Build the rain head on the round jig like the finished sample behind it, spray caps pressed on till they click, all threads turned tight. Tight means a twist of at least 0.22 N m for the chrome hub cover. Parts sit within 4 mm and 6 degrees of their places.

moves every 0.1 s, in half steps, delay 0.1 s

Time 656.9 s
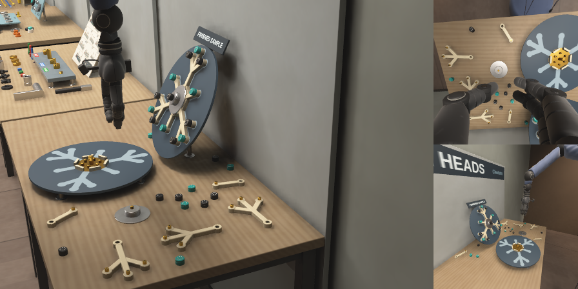C523 R433635624500600500470500595030t500473677i515526678m485526678e403483543

R502528460500470502500
R505548434502452502500
R508562416502438500500
R510570404502430500500
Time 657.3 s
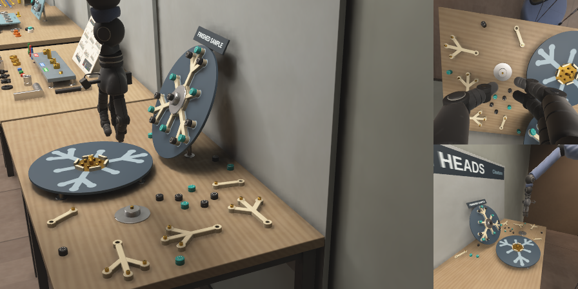C523 R435646612499600500441499581030t500473677i515526678m485526678e401482542

R512574398502424500500e505500507
R509574400502424500500
R509574400500426500500
R509574402500426500500
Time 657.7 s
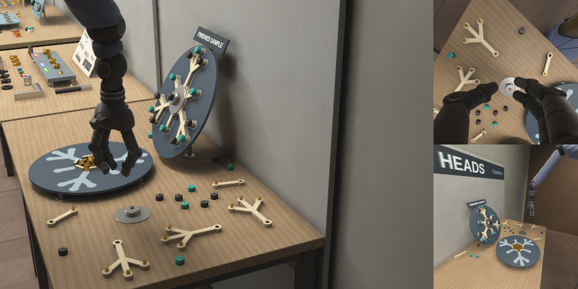C523 R438665588497600500405497532030t500473677i515526678m485526678e403483543

R509574400500426500500
R509574400502426500500
R509570410502432500500
R505562432500448500500
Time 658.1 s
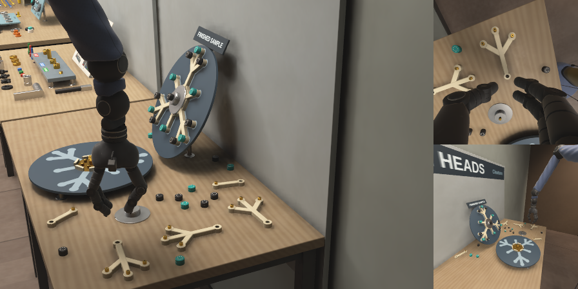C523 R440679570496600500401496485030t500473677i515526678m485526678e407491544

R503552454500464498500
R499542475500480498500
R498530489498492498500
R496516497498498500500
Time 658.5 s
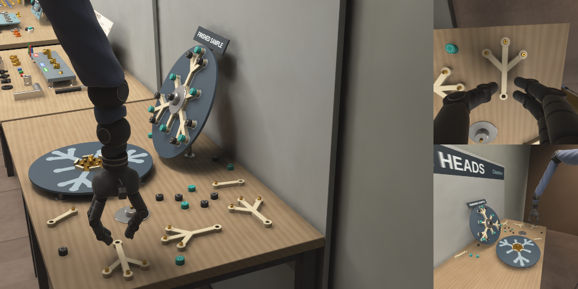C523 R441689564497600499405496468030t500473677i515526678m485526678e409499543

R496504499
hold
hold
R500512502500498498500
